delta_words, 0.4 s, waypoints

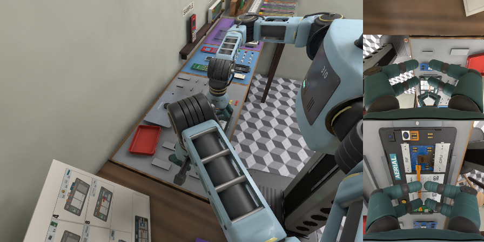R 104 557 530, 0 100 -1, 91 -1 -41, 2, tips 19 -10 107, 19 9 107, -19 9 107, -19 -9 107. L 16 455 259, 6 99 12, -91 0 41, 16, tips 19 16 109, 19 -16 109, -19 -16 109, -19 15 109. Base. Camera 586, -4 73 68, 100 5 0

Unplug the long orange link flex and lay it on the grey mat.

R left 19 down 11 near 19 tipaway 1 open 3t500499501i500502502m500502502r500498502 L right 0 tipaway 0 open 1t500500500i500500500m500500500r500500500 B500500500
